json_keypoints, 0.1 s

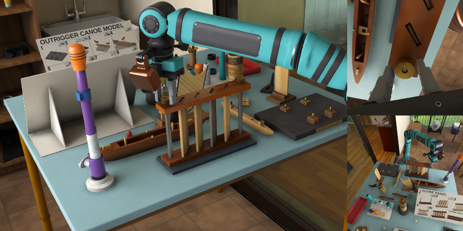R 444 560 224, 0 0 -100, -68 -73 0, 38. Camera -693 697 724, 89 -12 -44, -17 -98 -7
{"arm": {"points": [444.5, 560.2, 343.5, 464.1, 581.2, 223.4, 424.3, 538.8, 223.6]}}

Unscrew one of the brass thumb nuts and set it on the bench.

{"arm": {"points": [443.4, 559.1, 343.1, 472.1, 566.3, 223.2, 415.5, 552.8, 223.0]}}
